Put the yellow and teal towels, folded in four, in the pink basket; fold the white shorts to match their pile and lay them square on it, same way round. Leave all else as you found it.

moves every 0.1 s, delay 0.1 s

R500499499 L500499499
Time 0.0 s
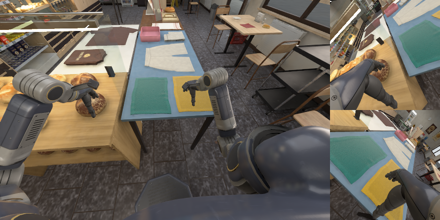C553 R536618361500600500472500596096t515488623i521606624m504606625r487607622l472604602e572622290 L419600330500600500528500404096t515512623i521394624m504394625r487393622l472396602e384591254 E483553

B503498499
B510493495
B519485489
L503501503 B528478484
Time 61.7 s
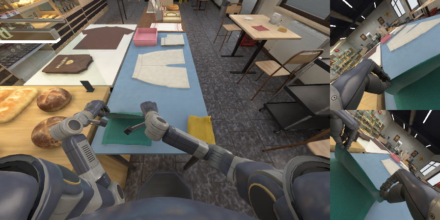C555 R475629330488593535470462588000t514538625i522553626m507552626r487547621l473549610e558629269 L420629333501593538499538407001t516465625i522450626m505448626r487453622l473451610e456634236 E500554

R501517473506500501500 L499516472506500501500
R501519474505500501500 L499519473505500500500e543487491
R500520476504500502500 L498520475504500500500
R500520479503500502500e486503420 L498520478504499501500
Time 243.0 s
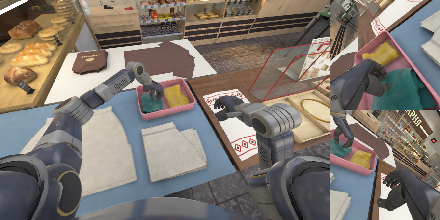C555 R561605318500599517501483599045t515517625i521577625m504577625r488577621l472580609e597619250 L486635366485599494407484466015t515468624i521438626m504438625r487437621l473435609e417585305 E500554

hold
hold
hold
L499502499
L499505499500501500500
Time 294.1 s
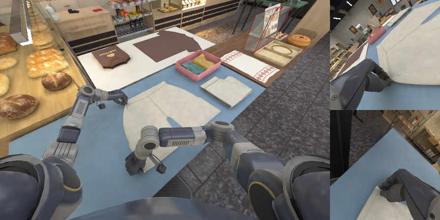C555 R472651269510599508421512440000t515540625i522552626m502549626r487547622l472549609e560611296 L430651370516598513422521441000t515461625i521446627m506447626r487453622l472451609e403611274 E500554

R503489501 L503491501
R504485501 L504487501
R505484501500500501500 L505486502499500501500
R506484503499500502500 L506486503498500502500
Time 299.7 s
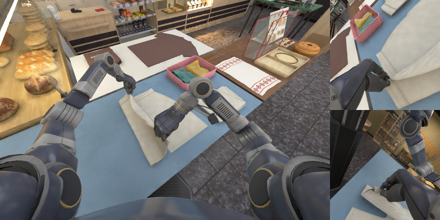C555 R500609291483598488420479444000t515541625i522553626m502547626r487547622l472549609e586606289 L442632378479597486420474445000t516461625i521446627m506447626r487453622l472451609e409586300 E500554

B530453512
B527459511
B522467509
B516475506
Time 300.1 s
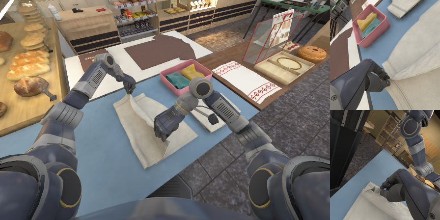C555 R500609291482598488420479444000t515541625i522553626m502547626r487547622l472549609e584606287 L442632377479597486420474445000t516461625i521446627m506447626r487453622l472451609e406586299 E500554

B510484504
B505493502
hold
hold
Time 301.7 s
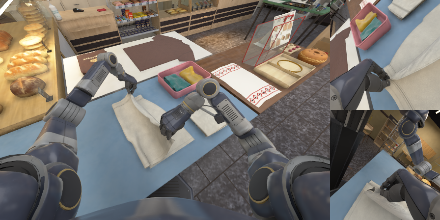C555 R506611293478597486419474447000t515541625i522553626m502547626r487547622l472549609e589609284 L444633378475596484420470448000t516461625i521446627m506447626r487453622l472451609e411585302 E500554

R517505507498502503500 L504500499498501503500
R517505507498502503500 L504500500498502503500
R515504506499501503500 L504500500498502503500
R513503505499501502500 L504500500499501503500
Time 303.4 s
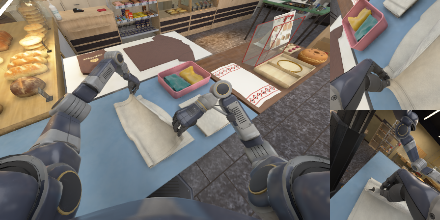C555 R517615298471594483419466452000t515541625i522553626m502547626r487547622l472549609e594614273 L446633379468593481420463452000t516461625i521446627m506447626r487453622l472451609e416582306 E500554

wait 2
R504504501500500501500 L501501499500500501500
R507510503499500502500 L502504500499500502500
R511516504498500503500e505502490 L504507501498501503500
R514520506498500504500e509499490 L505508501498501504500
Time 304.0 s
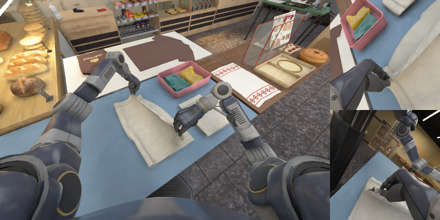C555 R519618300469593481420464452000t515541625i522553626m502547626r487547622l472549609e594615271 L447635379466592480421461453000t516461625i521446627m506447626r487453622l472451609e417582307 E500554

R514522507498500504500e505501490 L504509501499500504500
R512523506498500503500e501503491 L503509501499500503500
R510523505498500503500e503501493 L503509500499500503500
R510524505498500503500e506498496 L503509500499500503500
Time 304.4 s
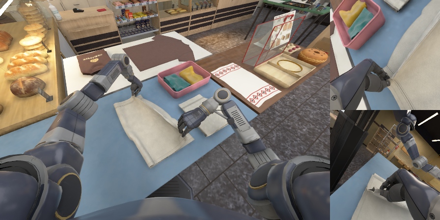C555 R525629303462590478423456454000t515541625i522553626m502547626r487547622l472549609e596616265 L448640380461589478423455454000t516461625i521446627m506447626r487453622l472451609e423582309 E500554

R509524504498500503500e503499497 L503509500498500502500
R508524504499500503500e498502497 L502508500498500502500
R506523503499500502500e496503498 L502507500499500502500
R505520502499500501500 L501506500500500502500
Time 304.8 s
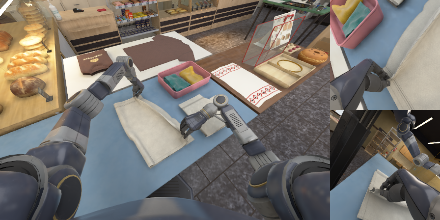C555 R528639305459588476425452455000t515541625i522553626m502547626r487547622l472549609e596616264 L449643380458587475425451456000t516461625i521446627m506447626r487453622l472451609e427581310 E500554

R503515501499500501500 L501504499
R502510500 L500503499500500501500
R501504500500500500500
R500501499
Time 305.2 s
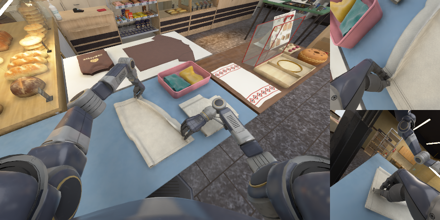C555 R529645306457587475425450456000t515541625i522553626m502547626r487547622l472549609e595617263 L450645381457587475426450456000t516461625i521446627m506447626r487453622l472451609e429582311 E500554

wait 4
R499499499
hold
hold
R500499499501500498500t504537480m503490494r500501500 L500499499501500498500t504461479
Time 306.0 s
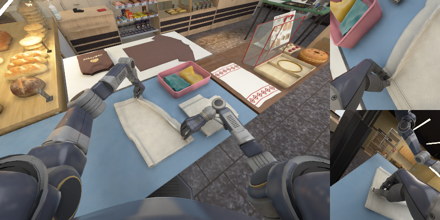C555 R529645306457587475425450456000t515541625i522553626m502547626r487547622l472549609e595617263 L450645381457587475426450456000t516461625i521446627m506447626r487453622l472451609e429582311 E500554

R500498500503500496500t503525488i498489495m502498497r500507501l499506501 L500499499502500495500t503474488i499515494m499503497r499493501l498494502
R501498500504500493500t500498498i499509500m501514500r499520502l498516501 L500499499504500493500t500500497i500495499m498489499r499482501l498484502
R501499499505500491500t499479500i499520500m501525500r499528501l499524500 L500498499505500491500t499520500i500482500m498479501r500474500l499477501
R501499499506500491500t499474500i499519499m501523499r500519500l501518500 L500498499506500490500t499524499i499479498m499483499r500481500l502478499
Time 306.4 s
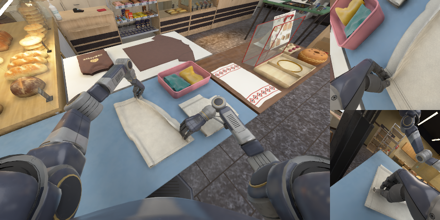C555 R529645306465591478422459454000t515542623i522557626m503555626r486559623l471559611e596616263 L450645381464591479422458454003t516460624i521443626m504441625r486442623l470441611e426583309 E500554

R501498500506500491500i499517499m501517499r502508498l501511499 L501499499506500490500i499482498m500486499r502492499
R501498500506500491500t500491500i499507499m500507500r501504498l502507499 L501498499506500490500t500508499i500492499m500495499r501494499l501493499
R501499500506500490500m500502500e507492506 L501499499505500490500t500501500i500498500
R501499500506500490500r500503500 L501499500505500490500
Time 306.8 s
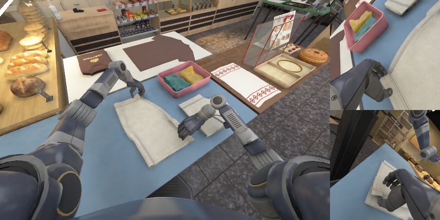C555 R531645307480597488416477450043t515517624i521576625m504576625r487575621l472577609e599613265 L452645382480597488416477451043t515482624i521424625m504425625r488425622l472422609e418590303 E500554

R501499500506500491500t500501500 L501499500506500490500i500501500
R501499499506500491500 L501499499506500491500
R501499499506500491500 L501499499506500491500
R501499500506500491500 L501499499506500490500
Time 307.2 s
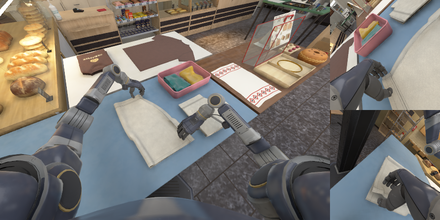C555 R532645308495600497414494449042t515518624i521576625m504576625r488576622l473578609e601611267 L453645382495600497414494449042t515482624i521424625m504425625r488424622l472422609e414595299 E500554

R501500500506500491500 L501499500506500490500
R501500500505500491500 L501500500505500491500e497507493
R501499500504500493500 L501500499504500492500
R501499499503500495500 L501499499503501495500
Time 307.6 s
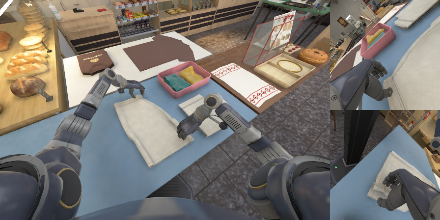C555 R533645308507600504414508449042t515518624i521576625m504576625r488576622l473578609e601609269 L454645383507600504414508449042t515482624i521424625m504425625r488424622l472422609e413599295 E500554

R501500499502500496500 L501499499502500496500
hold
R500500499501500499500 L500499499
hold
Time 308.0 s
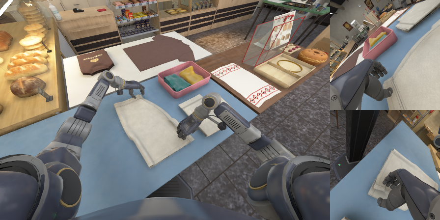C555 R533645309512599507415513449042t515518624i521576625m504576625r488576622l473578609e601608271 L454645383512599506415514450042t515482624i521424625m504425625r488424622l472422609e413601294 E500554

hold
R509499504 L508498503
R516498508 L515497507501500501500
R517498509 L515496507
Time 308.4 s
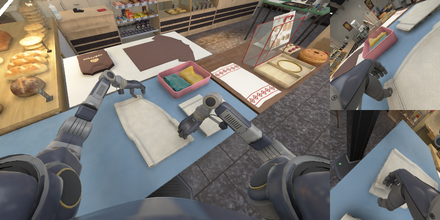C555 R536644310512599507415514449042t515518624i521576625m504576625r488576622l473578609e602608271 L456645384512599507415514450042t515482624i521424625m504425625r488424622l472422609e414601295 E500554

R514498507499501501500 L512496505
R510494506499502501500e505494502 L508493503500498500500
R508490505500503500500e505492504 L506490501500497500500
R506485506500504501500 L506487500500496501500
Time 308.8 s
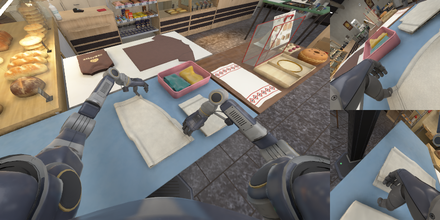C555 R541642314511599506413513452042t515518624i521576625m504576625r488576622l473578609e605605270 L461642387511599507416513448042t515482624i521424625m504425625r488424622l472422609e416599297 E500554

R504481506500506501500 L506485499499494501500
R502478505499507501500 L505483497499493501500
R500477505499507502500 L504483496499493502500
R499485503500505501500 L502489497499495501500
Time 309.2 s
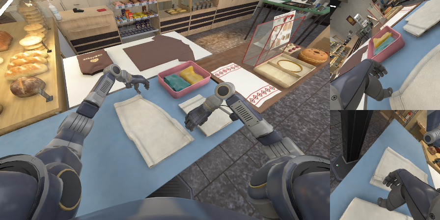C555 R543634316510599504409510459042t515518624i521576625m504576625r488576622l473578609e606603272 L463636387509599507420511441042t515482624i521424625m504425625r488424622l472422609e414598297 E500554

R499495500 L500496499500498500500
R500499499500500500500
hold
Rt500495500i500504500m500504500r500505500l500505500 L500500498t500505500i500496500m500495500r500495500l500495500
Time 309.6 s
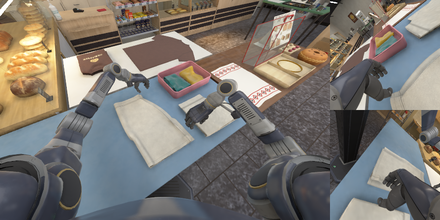C555 R543631317509600504408510462042t515518624i521576625m504576625r488576622l473578609e606602272 L464634387508599507422510438042t515482624i521424625m504425625r488424622l472422609e414598297 E500554

R499499502500504500500t500487500i500513500m500513500r500513500l500513499 L501499497500498500500t500513500i500487500m500487500r500487500l500487499
R498498506500508500500t500487500m500513500r500513500l500513499 L501497496500496500500t500513500i500487500m500487500r500487500l500487499
R497497509500512501500i500509500r500509500 L501496494499494501500e494499497
R496497512501515501500 L502496493499492501500
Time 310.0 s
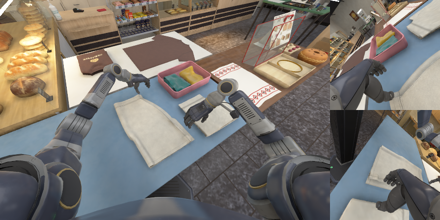C555 R542631319509600503405510470066t515507624i521587625m504587625r487588622l472591608e606602273 L464633386508599507425510435066t515493624i521413625m504413625r488412622l472409609e413598296 E500554

R497497514501516501500e500499501 L502495493499491500500
R496496514501517501500 L502496492499491500500
R496496513501517501500 L502496492499491500500
R496497513501516501500 L502496492499491500500
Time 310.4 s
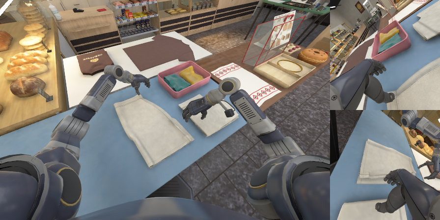C555 R540629326508600502400508495069t515505624i521589625m504589625r487589622l473592608e606602272 L465632383506600506434508425069t515495624i521411625m504411625r488410622l472408608e410599294 E500554

R497497514501516501500 L502496492499491501500
R496496514501517501500 L502495493499491501500
R496496513501517501500 L502495493499492500500
R496497513501516501500 L502496492500492500500
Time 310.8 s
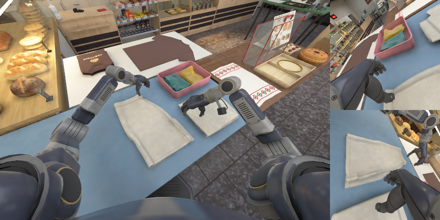C555 R539628332507600501402507521069t515505624i521589625m504589625r487590622l473592608e604604273 L466630380505600505446507416069t515495624i521411625m504411625r488410622l472408608e409600292 E500554

R497497513501516501500 L502496492500491501500
R497496513501517501500e499498504 L502496493499491501500e499498501
R496496513501517501500 L503496493499491500500
R496496513501516501500 L502495493499491500500
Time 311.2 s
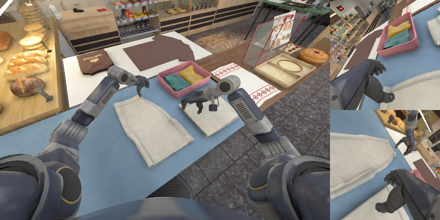C555 R537627339506600500411505545069t515505624i521589625m504589625r487590622l473592608e603604274 L467628377503600505458506410069t515495624i521411625m504411625r488410622l472408608e409601291 E500554

R496496513500516501500 L502495492499491500500
R496497514500517501500 L503495492499492501500
R497497514501517500500 L503496492499492501500
R497496513501516500500 L502496493499491500500
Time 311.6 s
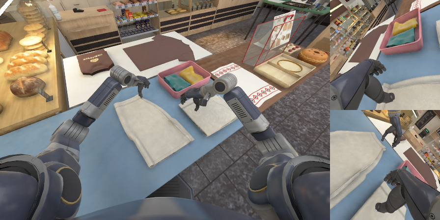C555 R536625345504600499425504566069t515505624i521589625m504589625r487590622l473592608e602604276 L468626374502600504470504405069t515495624i521411625m504411625r488410622l472408608e409601291 E500554

R496496513501516501500 L502496493499491500500
R496497514501517501500 L502495493499491500500
R496497513501517501500 L502495492499491501500
R497496513501517501500e494495511 L502495492499491501500
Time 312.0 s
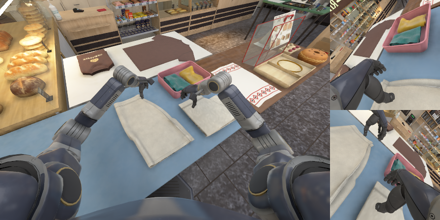C555 R534624352503600499445502583069t515505624i521589625m504589625r487590622l473592608e599604280 L469625371502600502484503401069t515495624i521411625m504411625r488410622l472408608e411602291 E500554

R497496513501516501500 L502496493499491500500
R496496513501516500500 L502496493499492500500
R496497513501517500500 L502496493499492501500e503496505
R496497513501517501500 L501495493500491501500e503496506
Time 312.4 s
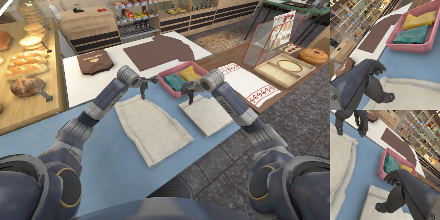C555 R532623359501600500471501596069t515505624i521589625m504589625r487590622l473592608e594602287 L470623368501600501499501400069t515495624i521411625m504411625r488410622l472408608e413602293 E500554

R497497512501515501500 L502495493500492500500
R498497510500512501500 L502497494499493500500
R498497507500509500500 L502497495499495500500
R498498504501507500500 L501498496499497500500
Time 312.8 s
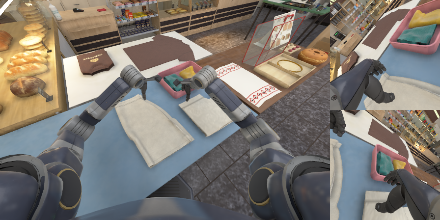C555 R531622363500600500489500599069t515505624i521589625m504589625r487590622l473592608e591601290 L470622366500600500509500400069t515495624i521411625m504411625r488410622l472408608e414601295 E500554

hold
hold
hold
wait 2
B497496507
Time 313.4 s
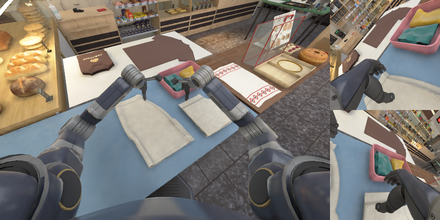C555 R531621364500600501493499600069t515505624i521589625m504589625r487590622l473592608e589601292 L470621365500600500511500401069t515495624i521411625m504411625r488410622l472408608e415601295 E500554

B492488520
R501499498 B486479535
B482471547
L503497497501500501500 B478464557
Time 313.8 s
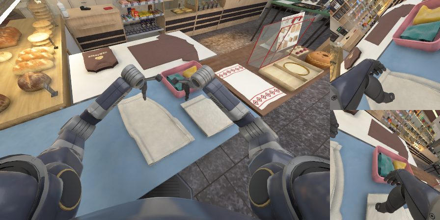C555 R531621364500600500493500600069t515505624i521589625m504589625r487590622l473592608e591601290 L471622364501600499511499401069t515495624i521411625m504411625r488410622l472408608e416601294 E500554

B476460565
B475457569
B474456571
B474457570
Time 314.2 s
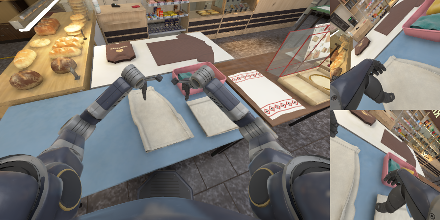C555 R531621365500600501493499600069t515505624i521589625m504589625r487590622l473592608e590601293 L470621365500600500511500401069t515495624i521411625m504411625r488410622l472408608e416601291 E500554

L501500499 B476460565
B479465558
B482471548
B486478536
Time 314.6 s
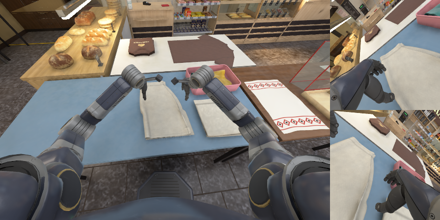C555 R531621365500600501493499600069t515505624i521589625m504589625r487590622l473592608e589601293 L470621366500600500511500401069t515495624i521411625m504411625r488410622l472408608e415601296 E500554

B492486523
B497495509
hold
hold
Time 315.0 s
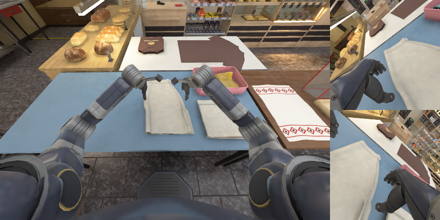C555 R531621365500600501493499600069t515505624i521589625m504589625r487590622l473592608e588601293 L470621366500600500511500401069t515495624i521411625m504411625r488410622l472408608e414601296 E500554

hold
hold
hold
hold
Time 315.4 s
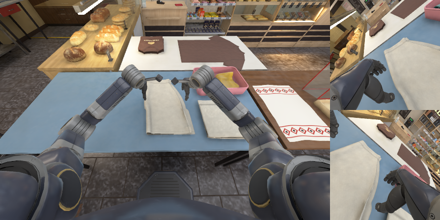C555 R531621364500600501493499600069t515505624i521589625m504589625r487590622l473592608e589601292 L470621365500600500511500401069t515495624i521411625m504411625r488410622l472408608e415601295 E500554

hold
hold
hold
R499504499 L500505498
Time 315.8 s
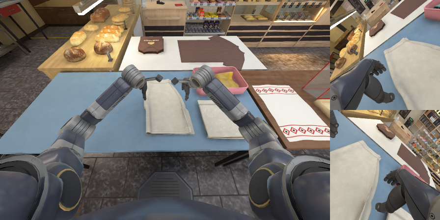C555 R531621364500600501493499600069t515505624i521589625m504589625r487590622l473592608e589601292 L470621365500600500511500401069t515495624i521411625m504411625r488410622l472408608e415601295 E500554

R498511499500499500500 L501511498500499500500
R496518499 L501517498500498500500
R496522500500499500500 L500522498500498500500
R496523500 L500524498
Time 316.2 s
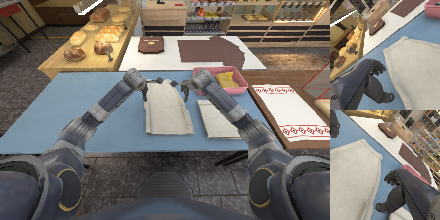C555 R530628365500600500492500600069t515505624i521589625m504589625r487590622l473592608e588604289 L471627365500600500513500401069t515495624i521411625m504411625r488410622l472408608e416605293 E500554

R497524499500499500500 L500524498500499500500
R498524499e499507494 L500524499e501508492
R499524499500499500500 L500524499500499500500e500507493
R500521499 L499522499
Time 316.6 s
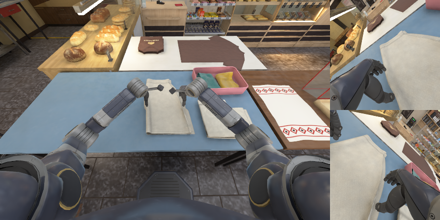C555 R529637365500600500491500600069t515505624i521589625m504589625r487590622l473592608e587607287 L471637365500600500514500401069t515495624i521411625m504411625r488410622l472408608e416608290 E500554

R499518499 L500518498
R499514499 L500513499
R500509498 L500509499
R500504499 L500504499
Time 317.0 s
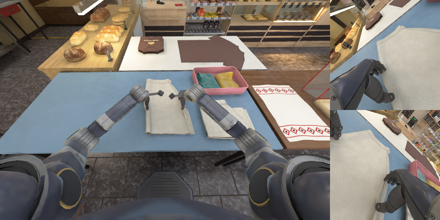C555 R528646365500600500490500600069t515505624i521589625m504589625r487590622l473592608e586611284 L471646364500600500514500401069t515495624i521411625m504411625r488410622l472408608e417611286 E500554

hold
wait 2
R500500499 L500500499
R500502499 L500502499
R500503499t501500500 L500503499
